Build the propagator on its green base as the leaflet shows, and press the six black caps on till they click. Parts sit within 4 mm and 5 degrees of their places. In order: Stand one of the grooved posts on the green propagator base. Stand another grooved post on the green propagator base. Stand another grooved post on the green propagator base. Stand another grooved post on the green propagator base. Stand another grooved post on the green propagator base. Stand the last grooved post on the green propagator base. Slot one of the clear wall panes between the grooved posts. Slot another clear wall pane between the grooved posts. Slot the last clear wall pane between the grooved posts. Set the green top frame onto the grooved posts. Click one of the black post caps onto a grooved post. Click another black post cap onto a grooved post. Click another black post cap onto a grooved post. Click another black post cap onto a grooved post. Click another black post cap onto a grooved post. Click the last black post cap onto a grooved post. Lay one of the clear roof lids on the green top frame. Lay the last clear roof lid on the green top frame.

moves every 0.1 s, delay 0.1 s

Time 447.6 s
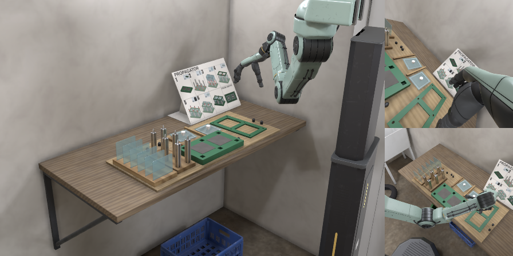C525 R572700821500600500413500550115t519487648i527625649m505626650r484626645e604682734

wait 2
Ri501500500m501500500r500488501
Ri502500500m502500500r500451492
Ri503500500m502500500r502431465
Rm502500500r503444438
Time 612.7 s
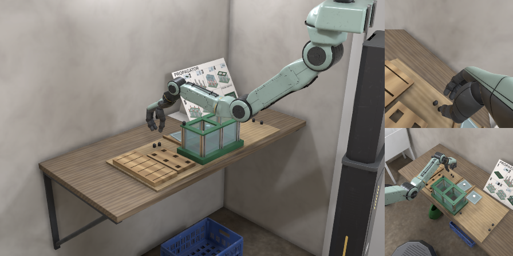C525 R458739763502600499425502566023t519535648i531577650m508578650r487549579e553685699

R497525502
R499520500501499501500
R500514500
R500509500
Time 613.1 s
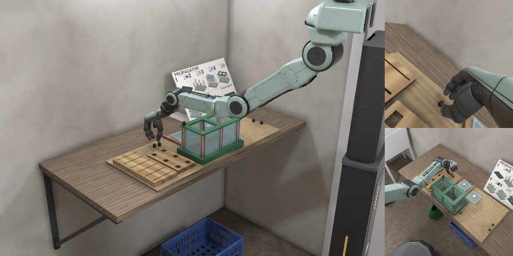C525 R455751764501600499423501564023t519535648i531577650m508578650r487549579e551682700

hold
R500501500
hold
hold
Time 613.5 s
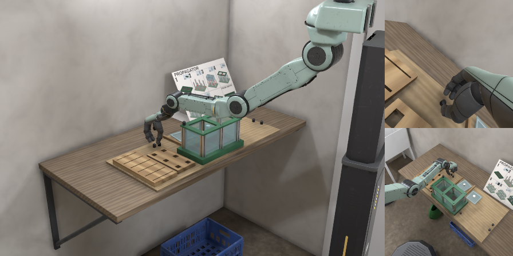C525 R455753764500600500423500564023t519535648i531577650m508578650r487549579e551682700

R499502501
R499505501
R500505500
R500506500
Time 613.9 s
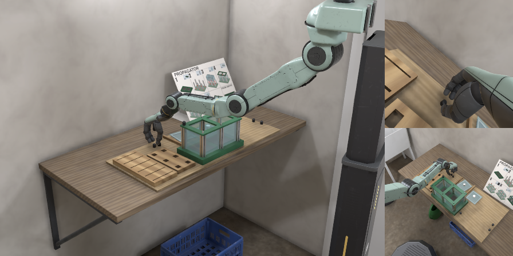C525 R455755764500600500423500564023t519535648i531577650m508578650r487549579e551681701

R500507500
R500508500i500498500m500498500
R500507500t500503501i500495500m500495500
R500504500i500495500m500494500
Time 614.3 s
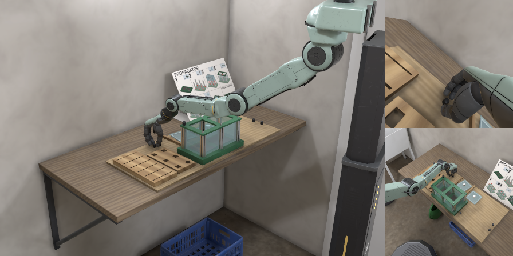C525 R455758764500600500423501564021t519535648i531575650m508575650r487549579e550679701

Rt500504500i500495500m500494500
Rt500506500i500495500m500494500
Ri500495500m500494500
Rt500505500i500494500m500494500
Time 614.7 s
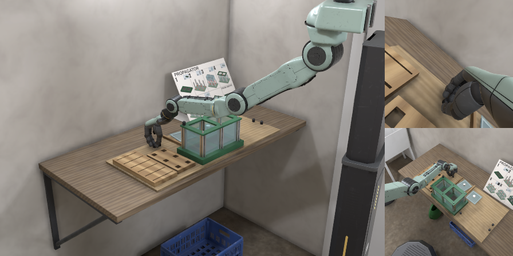C525 R455758764500600500423500564009t520540649i531569650m508568651r487549579e550679701

Rt500500499m500500499
Rt500506498i499498499m500497498
Rt501511497i499498498m499496497r500500497
hold
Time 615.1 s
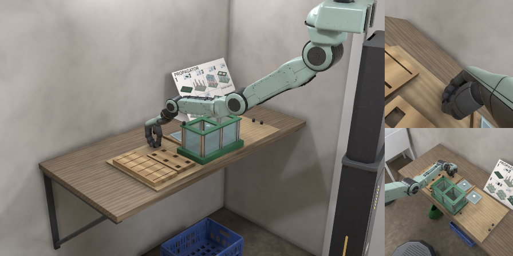C525 R455758764500600500423500564007t519541649i531567650m508567650r487549578e550679701

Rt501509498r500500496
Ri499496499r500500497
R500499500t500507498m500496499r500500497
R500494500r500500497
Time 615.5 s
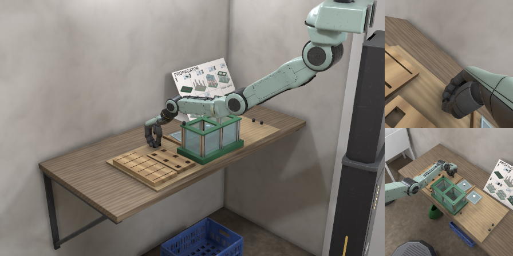C525 R455758764500600500423500564006t520542649i531568650m508567650r487549574e550679701

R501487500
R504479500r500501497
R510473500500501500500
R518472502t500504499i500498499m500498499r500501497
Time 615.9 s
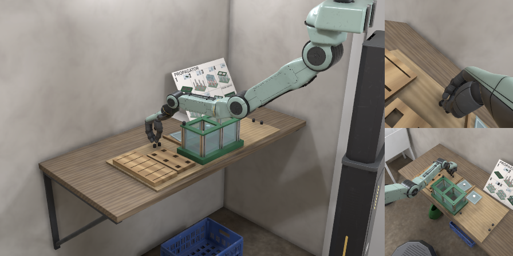C525 R457750764500600500424500565000t520548647i530564649m508563649r487550570e553685699

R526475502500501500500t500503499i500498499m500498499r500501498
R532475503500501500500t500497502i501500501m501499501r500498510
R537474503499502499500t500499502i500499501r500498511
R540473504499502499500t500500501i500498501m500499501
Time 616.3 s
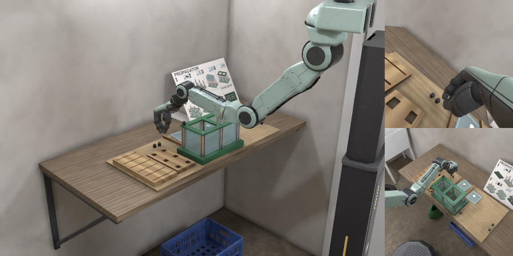C525 R470738766499600501425499567000t520547648i531564650m508562650r487548577e564694696

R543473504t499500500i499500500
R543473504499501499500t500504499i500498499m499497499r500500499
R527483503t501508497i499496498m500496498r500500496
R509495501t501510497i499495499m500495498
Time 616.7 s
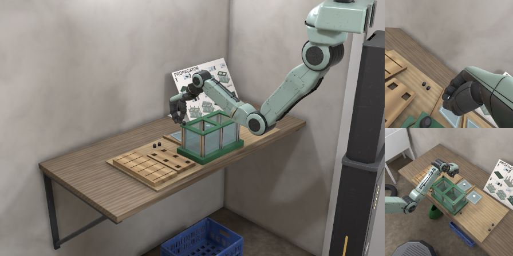C525 R487727767499600501426499568000t520549648i530562649m508561649r487548578e572700695

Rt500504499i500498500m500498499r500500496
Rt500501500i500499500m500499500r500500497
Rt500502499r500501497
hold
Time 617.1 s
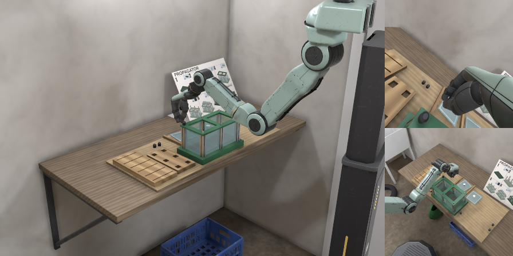C525 R487728767500600500426500568000t520549648i531562650m508561650r487549573e572699696

R499500500m500500499
R494504499t500498500i500504500m500505500r500500502
R487508498t500490501i501507500m500512501r500499506
R480512498500499500500t500487501i501513501m500513501r500499507
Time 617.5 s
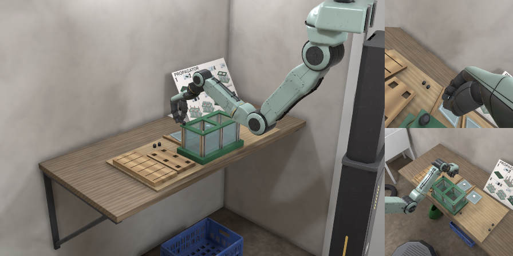C525 R484729767500600500426500568001t520546648i531565650m508567650r487549575e571698696

R473515497i500512500m500511500
R466520496500499500500t500495500
R462522496501498500500
R461523495
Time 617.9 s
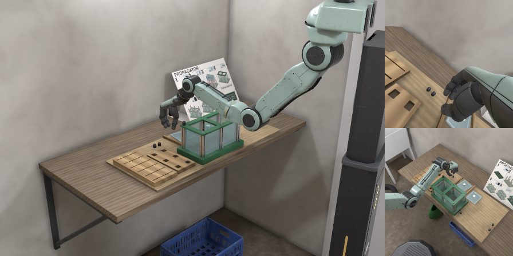C525 R472736766501600499425501566022t520536649i531576650m508577650r487548580e565695697

R465522495500499501500
R472522496
R480521498501499501500
R488519499
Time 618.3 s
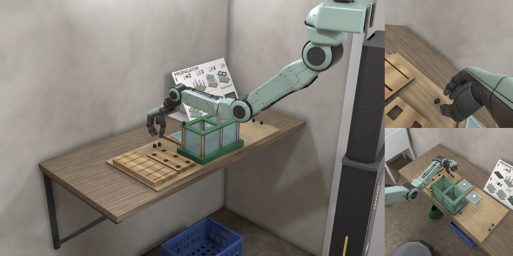C525 R458746764501600499424501565023t520535649i531577650m508578650r487548580e555686699

R494517499
R499513500
R500508500
hold
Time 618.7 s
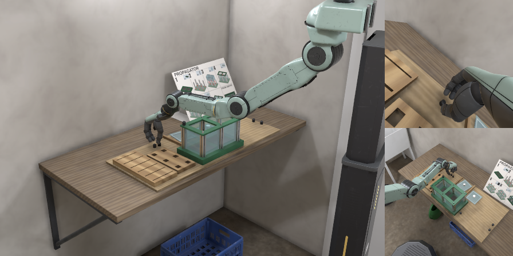C525 R456753764500600500424500564023t520535649i531577650m508578650r487548580e552682700

hold
R500502500500499501500
R500505500
R500506500
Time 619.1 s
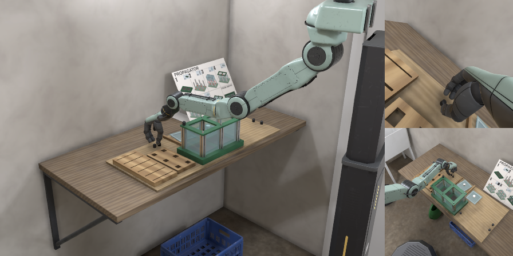C525 R456754764500600500423500564023t520535649i531577650m508578650r487548580e552683700

R500506500
R500508500
R500508500t500503500i500499500m500498500
R500507500t500506500i500496500m500495500
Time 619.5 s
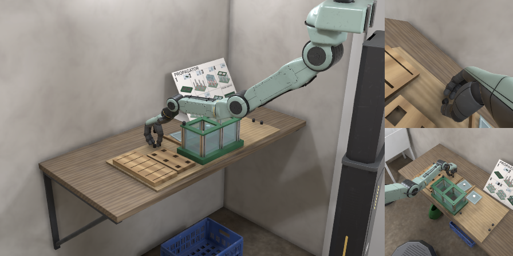C525 R456758764500600500423500564022t520536649i531577650m508577650r487548580e551682700

R500505500m500495500
Rt500505500i500496500m500495500
Rt500505500i500496500m500495500
R500500500t500505500i500496500m500494500
